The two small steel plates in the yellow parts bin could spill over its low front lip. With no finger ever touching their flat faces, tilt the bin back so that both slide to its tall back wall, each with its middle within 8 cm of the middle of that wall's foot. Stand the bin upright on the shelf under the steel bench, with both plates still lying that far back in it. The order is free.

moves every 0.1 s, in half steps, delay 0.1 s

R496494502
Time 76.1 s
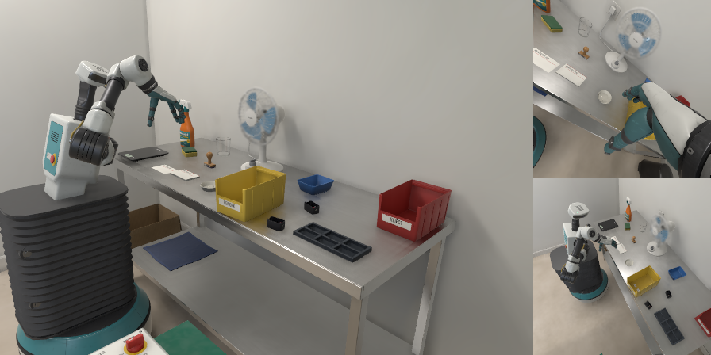C520 R408579612500600500572500569096t515488623i521606624m504606625r487607622l472604602e369583538

R496492502e510504500
R494484501e513498499
R494476501e514490498
R494466501501500498500e518482496
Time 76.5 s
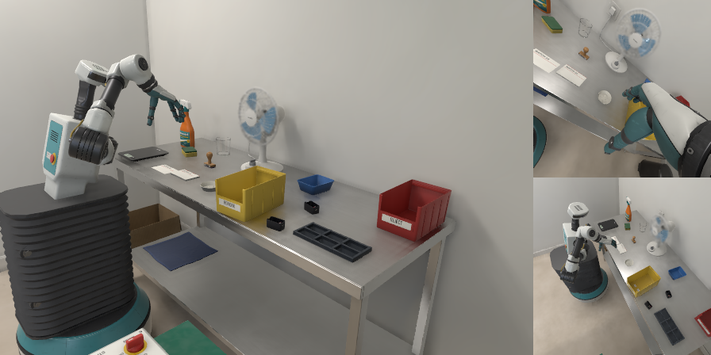C520 R408578611500600500572500569096t515488623i521606624m504606625r487607622l472604602e369582538

R494460501e522476497
R494452501e514462495
R496446502e493442492
R495440504e476428492
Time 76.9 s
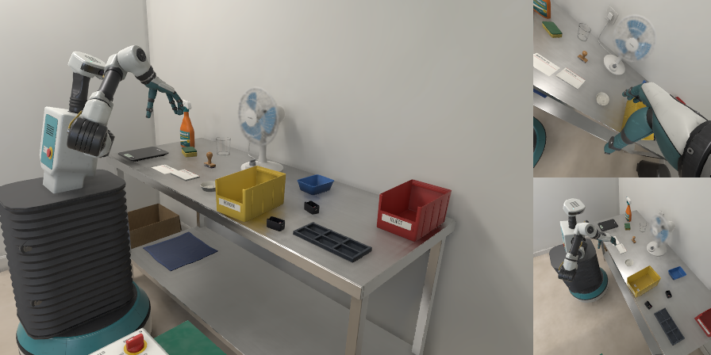C520 R407570611500600501572499569096t515488623i521606624m504606625r487607622l472604602e369576537

R495444504e490440493
R498450503e512458494
R499454504e516464495
R499454504e509458494
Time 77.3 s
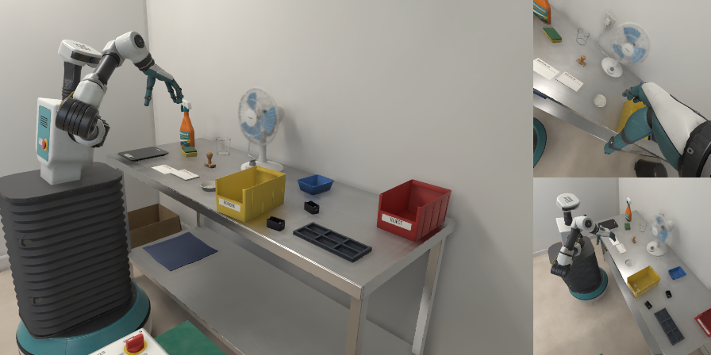C520 R407560611500600501572499569096t515488623i521606624m504606625r487607622l472604602e365562535

R496450505e502454494
R496450505e505452494
R496452505e514462495
R499452504e511460495
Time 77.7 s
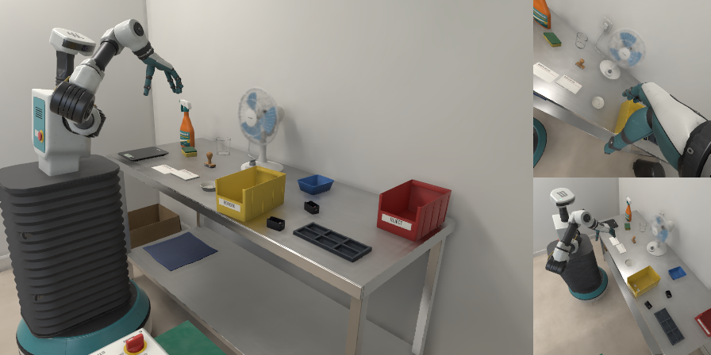C520 R407550611500600501572499569096t515488623i521606624m504606625r487607622l472604602e363550534

R499452504e509458494
R499450504e504454495
R498454506e508458496
R498452506e498450496
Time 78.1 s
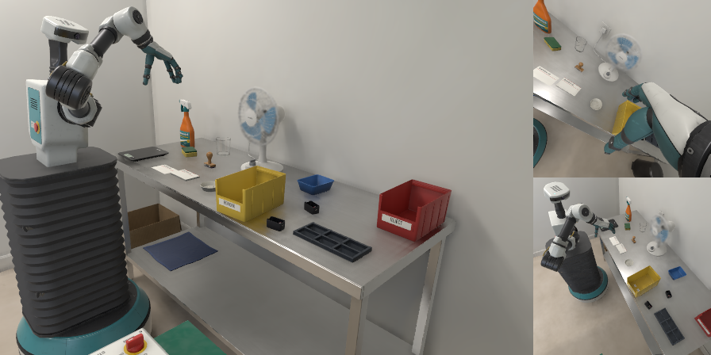C520 R407541611500600501572499569096t515488623i521606624m504606625r487607622l472604602e363540533

R500452507e501454496
R499454504e510460497
R501452506e504456498
R501454506e502456497
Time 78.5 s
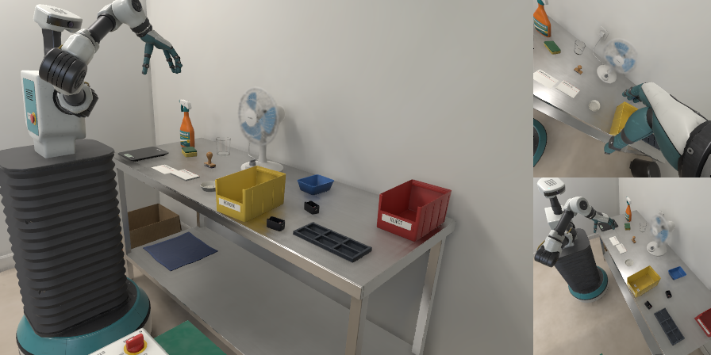C520 R407532611500600501572499569096t515488623i521606624m504606625r487607622l472604602e361528532

R500454507e507460498
R498456506e512464497
R500454507e504458498
R501454506e503456500
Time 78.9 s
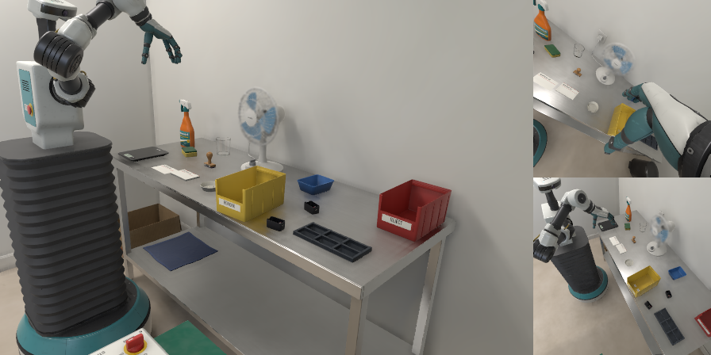C520 R407524611500600501572499569096t515488623i521606624m504606625r487607622l472604602e360518531

R501456506e511464498
R500458507e511464498
R500458507e511466498
R500458507e512466497
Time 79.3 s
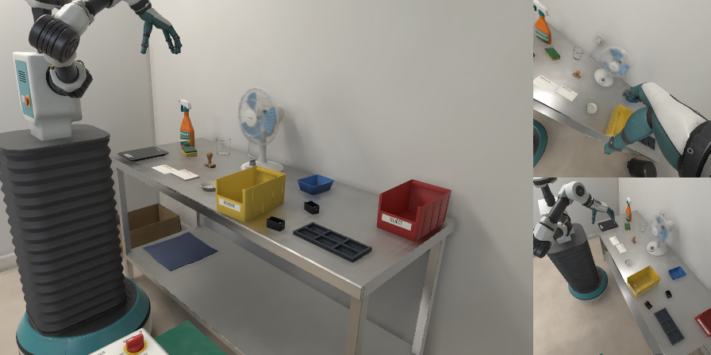C520 R407516611500600501572499569096t515488623i521606624m504606625r487607622l472604602e359508531

R500458507e514468498
R501456506e511464498
R501458506499500502500e513466499
R500464507e528482499
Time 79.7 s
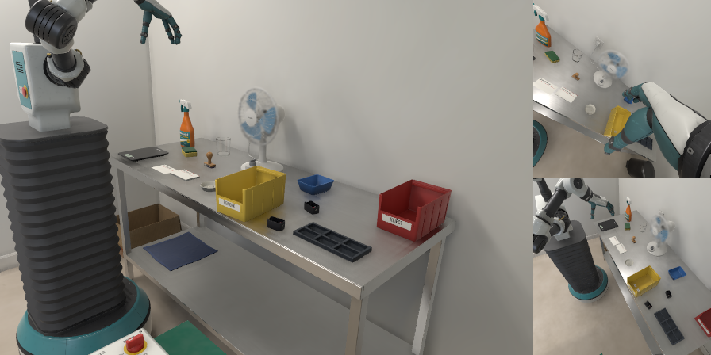C520 R407507611500600501572499569096t515488623i521606624m504606625r487607622l472604602e358499531

R500470507e550506497
R501478506e541510498
R502488507e522506501
Re507504500
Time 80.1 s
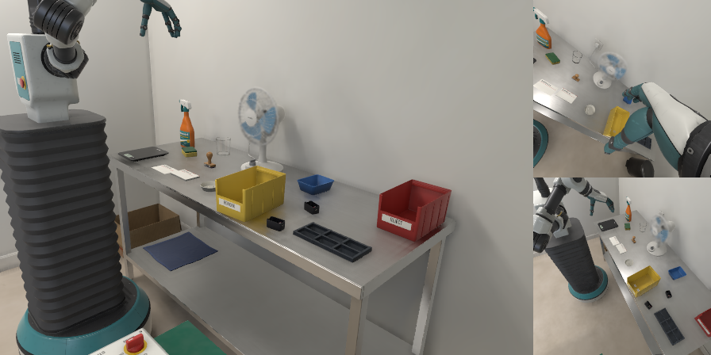C520 R408503611500600501572500569096t515488623i521606624m504606625r487607622l472604602e364496530

R498494506
hold
hold
hold
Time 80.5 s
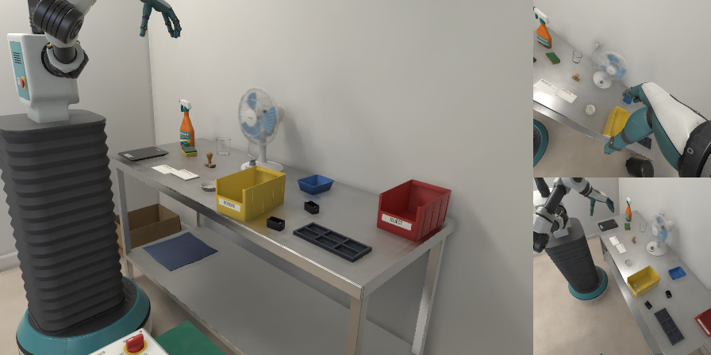C520 R407503611500600500572500569096t515488623i521606624m504606625r487607622l472604602e363495530

hold
R505496506
R517498510500502503500
R532502514502506504500
R550510517502508507500
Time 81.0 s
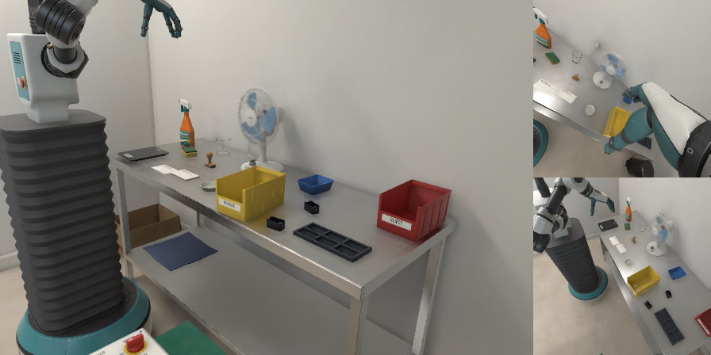C520 R409503612499600501572500569096t515488623i521606624m504606625r487607622l472604602e365496531

R566520519503512510500
R579530521503514512500
R586544521504518515500
R592562520504522518500
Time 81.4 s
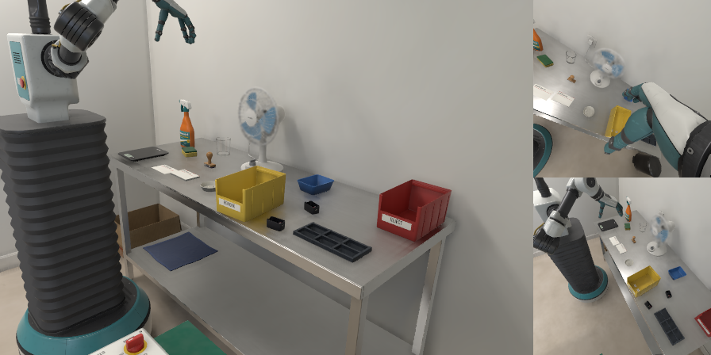C520 R421508614492600503577504563096t515488623i521606624m504606625r487607622l472604602e376500535

R593580519503526520500
R591596515501528523500e570590544
R583608512498528523500e553588539
R572618506496530522500e542588538
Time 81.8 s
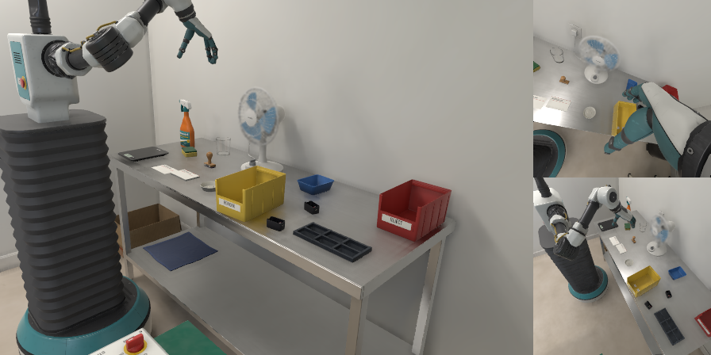C520 R440525617478597508586515549096t515488623i521606624m504606625r487607622l472604602e391516543

R558622503493530522500e528588533
R542620496493528522500e522580531
R531606495493524520500
R518592493492520514500
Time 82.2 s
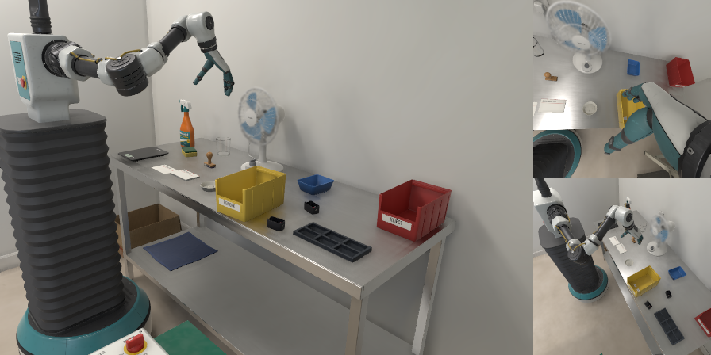C520 R452550617463592511590532530096t515488623i521606624m504606625r487607622l472604602e398533551

R509566494493514510500
R504538495495508506500
R500514500
hold
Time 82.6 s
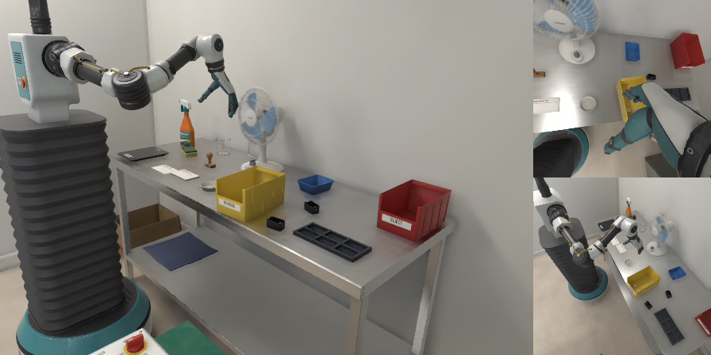C520 R455565616456589512589541519096t515488623i521606624m504606625r487607622l472604602e399543554

hold
hold
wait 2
R498494503
R495494504
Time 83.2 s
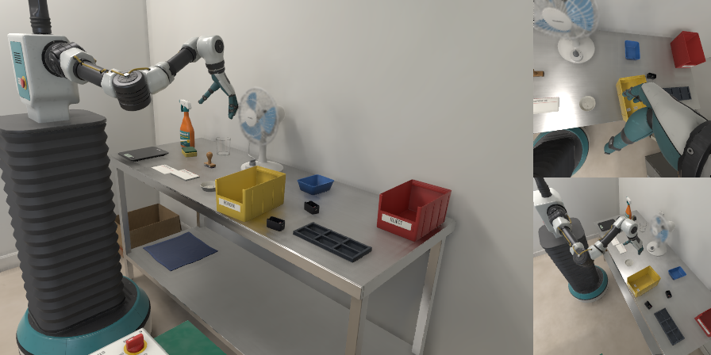C520 R455566616456589512589541519096t515488623i521606624m504606625r487607622l472604602e399543554

hold
hold
R499496502
hold
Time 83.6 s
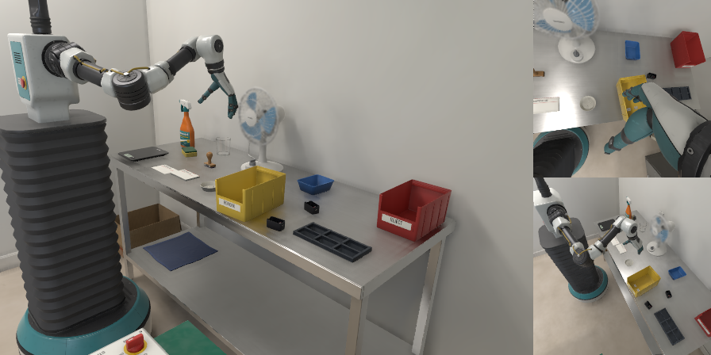C520 R455565616456589512589541519096t515488623i521606624m504606625r487607622l472604602e399543554

R503498502498502499500t500506501i500494501m500493500r500493500l500495503
R517510500499508494500t500512501i500488501m500488500r500488500l500491505
R533526499498516489500i500486501m500488500r500488500
R545540496497522483500t500513500i500488500m500488500r500488500l501490504
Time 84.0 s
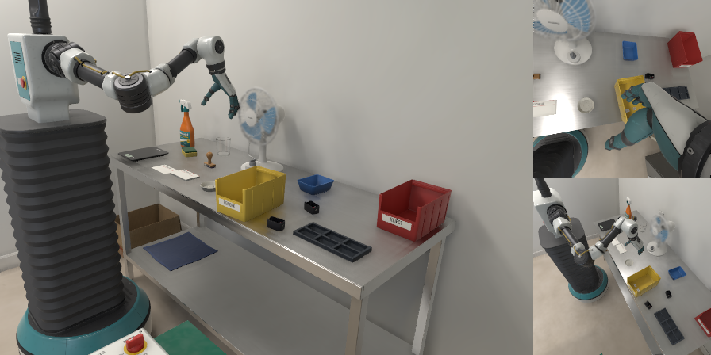C520 R457566616458590512590540516091t515494624i521599626m504600625r488600622l472600605e399545555

R554550495495526479500t500512500i500489500m500488500r500488500l501490503
R556556491494530478500t500513500i500489500m500488500r500488500l501491502
R552562491491530478500t500502500i500500499m500497500r500494500
R545566489487532478500t501514500i500495500m500498500r500495500l500495500
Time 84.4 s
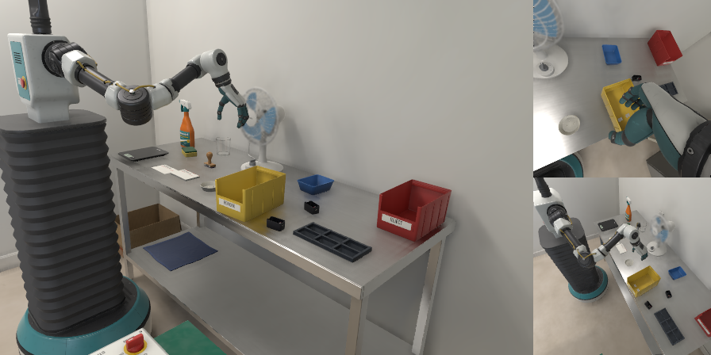C520 R468577615473595516596528499061t515509624i521584626m504585625r488585622l473587609e398555560

R537566490485532477500t500503500i500496500m500495500r500496500l500495500
R528568489485530477500t500504500m500495500
R518566489482528477500t500499500i500499500m500499500
R510564490478528479500t501516497i500492499m500497499
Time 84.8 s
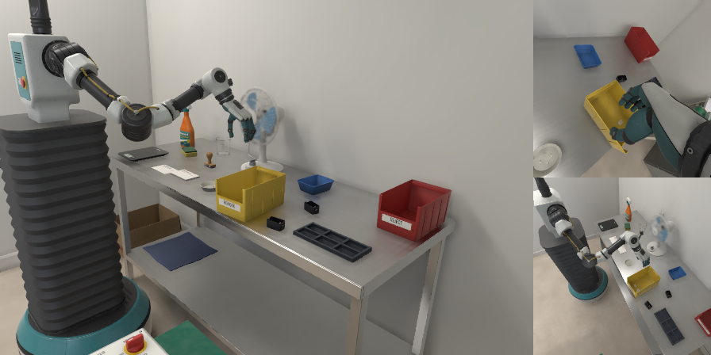C520 R478593611493599510596510473049t515515624i521579625m504580625r488579622l473581609e395571570

R499560494478526479500t500501500i500499500m500499500
R490556500477522481500t499497500m500498500
R482552504474520481500t499491501
R477542511476518482500i500502500
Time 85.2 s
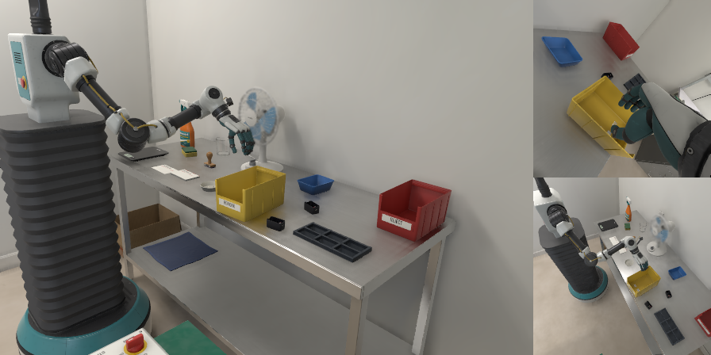C520 R478606610508600494590491457045t515518624i521577625m504579625r488579622l473581609e388585581

R475534511477514483500
R476524512481510486500
R479516512484506491500
R487508508491502496500
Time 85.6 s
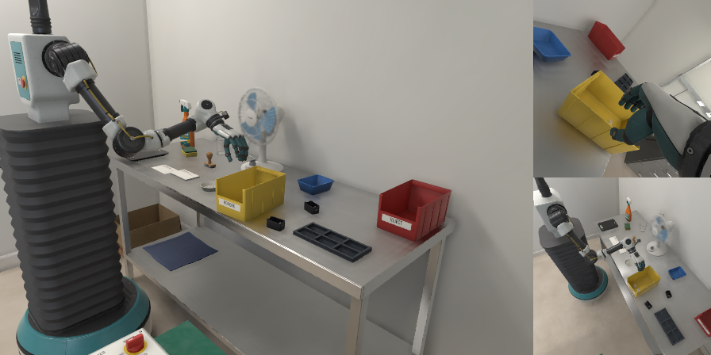C520 R474613612517596479584474451048t515515624i521578625m504578625r488579622l473581609e380594592

R493500502
hold
hold
R500500500t500501500i500499500m500499500r500499500l500499500
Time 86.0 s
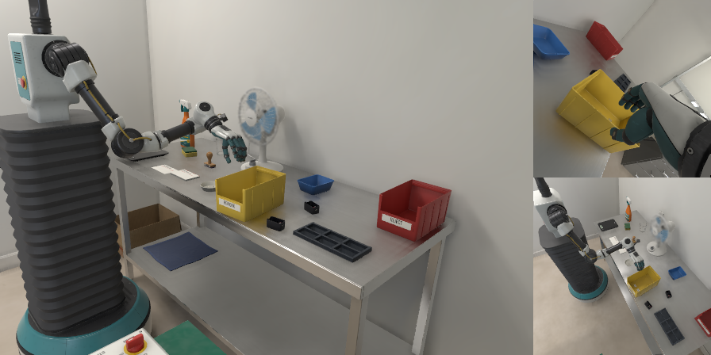C520 R473614612518595476583472452048t515515624i521578625m504578625r488579622l473581609e378595594

R504514501t500505500i500495500m500495500r500495500l500495500
R512532501498498499500
R513546499t500505500i500495500m500495500r500495500l500495500
R510548500500498497500t500504500i500495500m500495500r500495500l500495500
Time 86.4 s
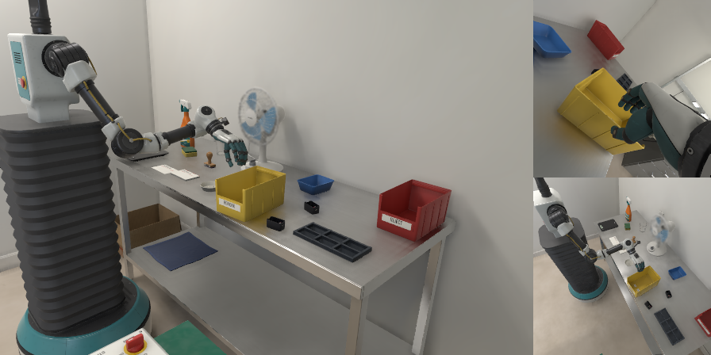C520 R475619612518595475583472453040t515519624i521574625m504574625r488575622l473577609e377596595

R504546501t500504500i500495500m500495500r500495500l500495500
R499540502t500504500i500495500m500495500r500495500l500495500
R497532500t500504500i500495500m500495500r500495500l500495500
R496526499t500504500i500495500m500495500r500495500l500495500
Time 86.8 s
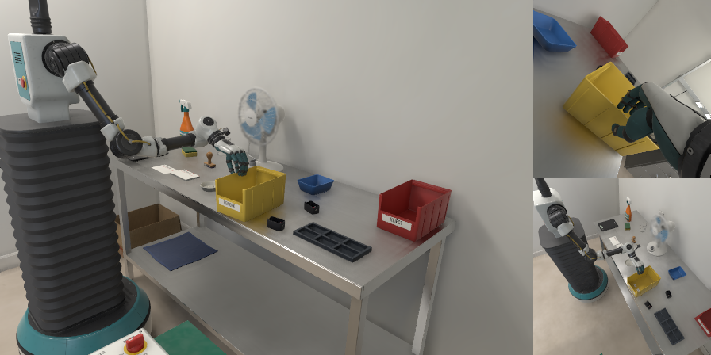C520 R476628612519595476583471453030t515524624i521568625m504568625r488569622l473571609e376597596

R496516499t500504500i500495500m500495500r500495500l500495500
Rt500504500i500495500m500495500r500495500l500495500
Rt500504500i500495500m500495500r500495500l500495500
Rt500505500i500495500m500495500r500495500l500495500
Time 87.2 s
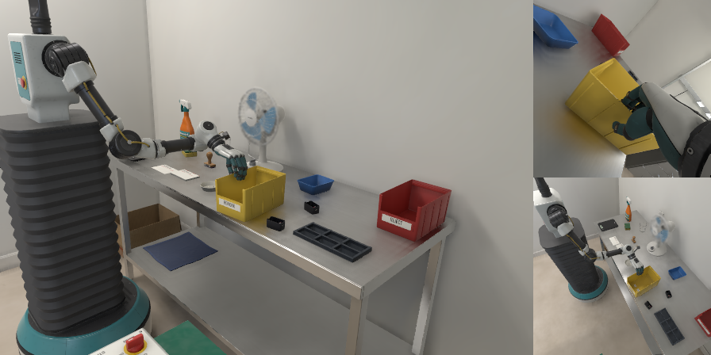C520 R476632612520595476583471453019t515528624i521562625m504562625r488563622l473565609e375597596

Rt500505500i500495500m500495500r500495500l500495500
Rt500505500i500495500m500495500r500495500l500495500
Rt500505500i500494500m500495500r500494500l500495500
Rt500505500i500499500m500495500r500494500l500495500
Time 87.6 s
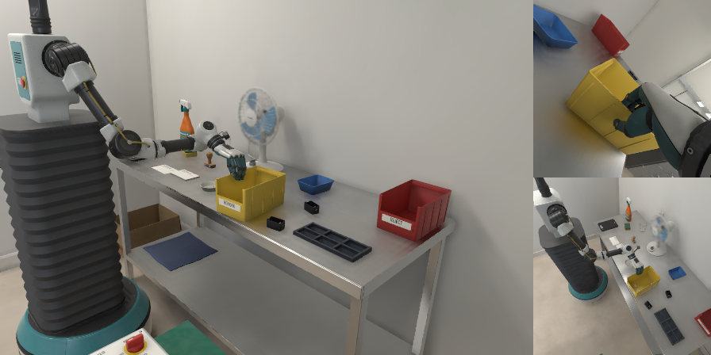C520 R476632612520595476583471453008t515534624i521558626m504556625r488557622l472558609e375597596

Rt500505500i500500499m500495500r500495500l500495500
Rt500505500
Rt500505500m500500499
Rt500508497i500495499m500497498r500497499l500497500
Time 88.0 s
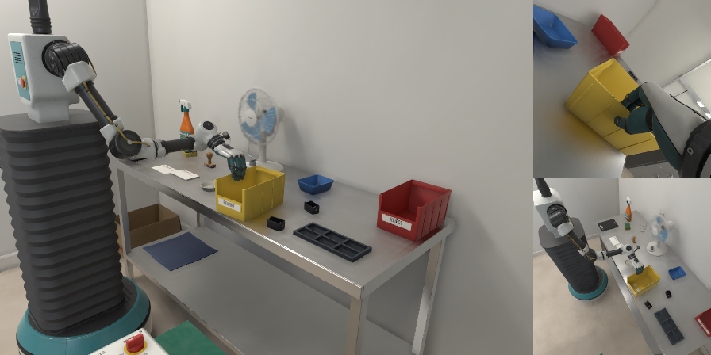C520 R476631612520595476583471453001t515539625i521557625m504553626r487552622l472553609e375597596

Rt502524489i499486495m500492496r501496498
Rt505537478i498479490m501487493r501493497l501498499
Rt506540475i498478489m501487493r501493497l502497499
Rm501487493r501494497
Rm501487493r501494497l500498499
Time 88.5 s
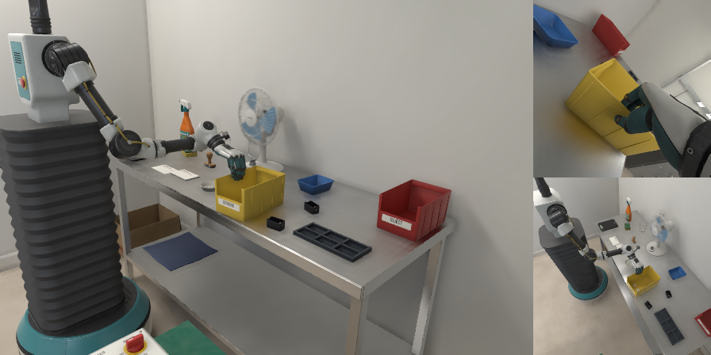C520 R476632612519595476584471453000t517541624i523554625m504552625r487550622l473551609e375597596

Rt504538476i497478489l500498499
Ri497477488
hold
hold
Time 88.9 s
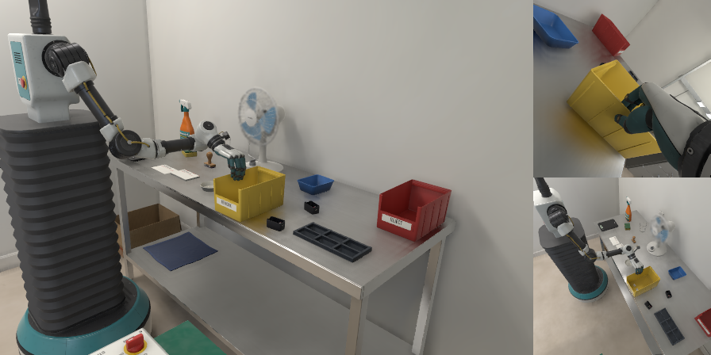C520 R476632612519595476584471453000t517542623i522555625m506552625r488549621l473550609e375597596

R494484501495500504500
R492472501491500506500
R489464505486500509500
R486460505482498511500
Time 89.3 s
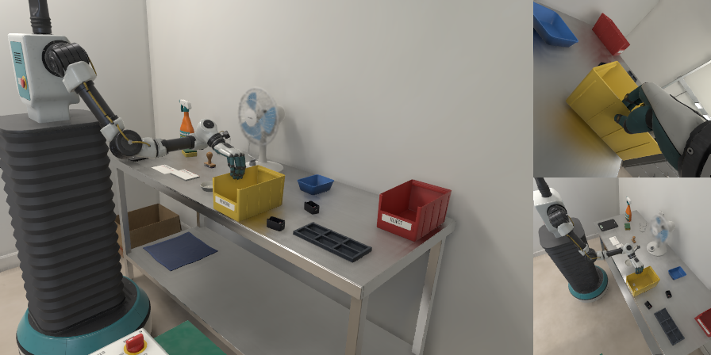C520 R475630611517595473584472454000t518542623i522555625m506551625r488549621l473550609e375597597

R485458504476498512500
R483458503475498514500t502537477i497476487l502499500
R482462504474498515500
R482466504474498515500
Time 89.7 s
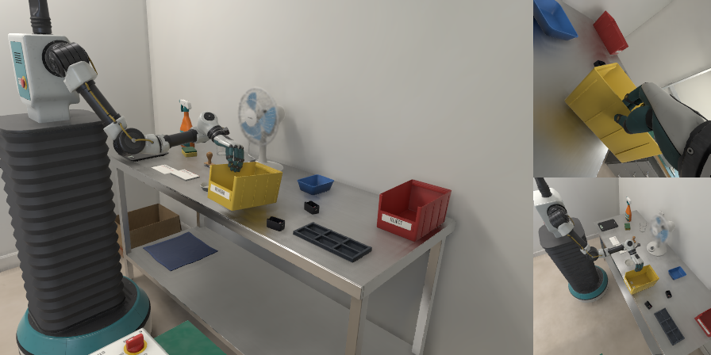C520 R473623612509591460587474459000t518542623i522555625m506551625r488549621l473550609e377596602

R482470504474498515500
R483474503475498514500
R485478504479498512500
R489482502484498508500
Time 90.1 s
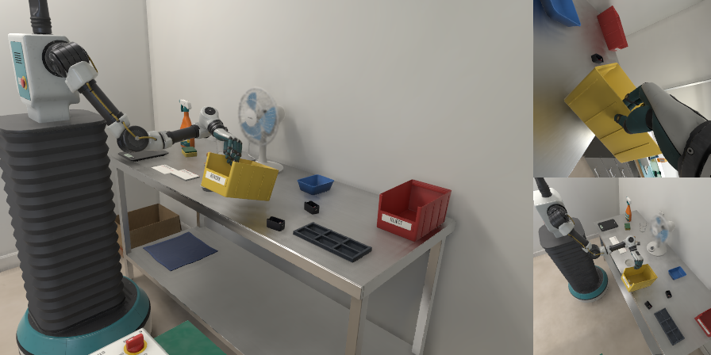C520 R469617612499583444591477465000t518542623i521555625m506551625r488549621l473550609e378595607

R492488501489500505500
R494492501
Rt501536478m499486492
hold
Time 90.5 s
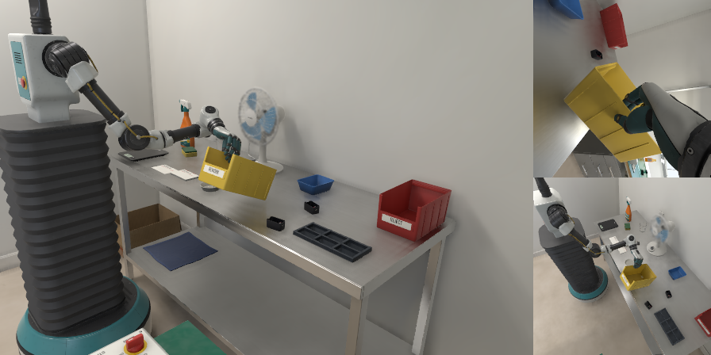C520 R468615612496579438592479467000t518542623i521555625m506552626r487549621l473550609e379595610

hold
R480488490501498496500
R460482480505496494500m502488493l502498499
R439478468507496490500
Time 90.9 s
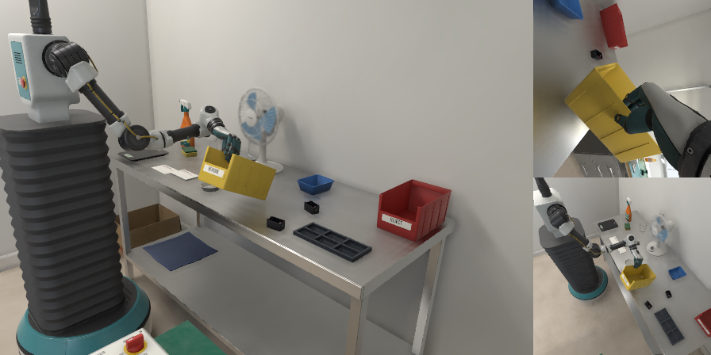C520 R467615611497579439592479467000t517542623i521555625m503551625r487549621l473550609e378595608

R430474461511496488500
R414474454512494487500
R405478450514494488500
R398486450514494488500
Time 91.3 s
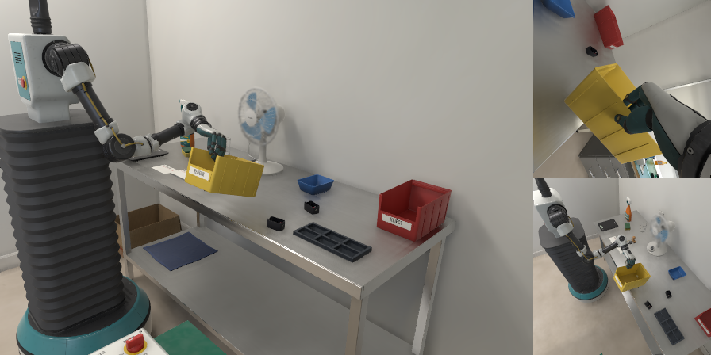C520 R453611604505584446592475469000t517542623i521555625m502551625r487549621l473550609e368600591

R396496449514496488500t500536478i498475487l501499499
R397510451511496488500
R402526455510496490500
R404542459508498493500
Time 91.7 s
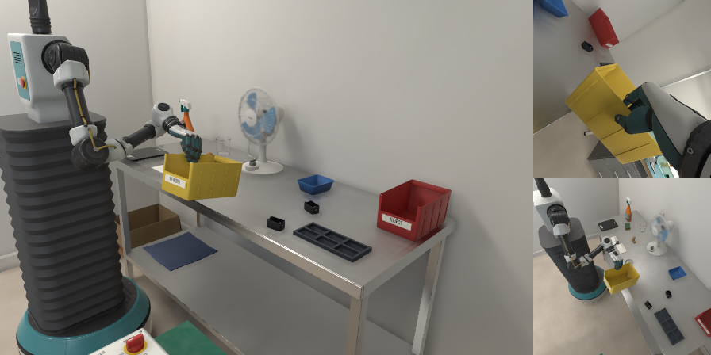C520 R433611593514589456591470470000t516542623i521555625m502551625r487549621l473550609e353597564

R407552464506500495500
R414558469504500495500
R420564471504500495500m504487492l501500500
R427562474502500497500
